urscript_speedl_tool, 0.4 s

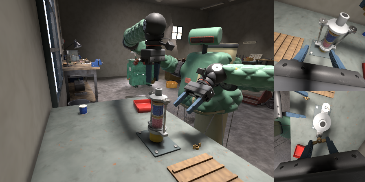R 67 122 620, 0 100 0, -65 0 -76, 43. L 189 227 568, -72 61 -32, -41 0 91, 70. Camera 391, 0 27 96, 100 -1 0

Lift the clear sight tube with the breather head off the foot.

speedl(in_tool([-0.163, 0.040, 0.007, 0.01, 0.01, 0.62]), a=5) # right
rq_move(174) # right
speedl(in_tool([0.056, 0.093, 0.089, 0.00, -0.02, -0.01]), a=5) # left
rq_move(93) # left
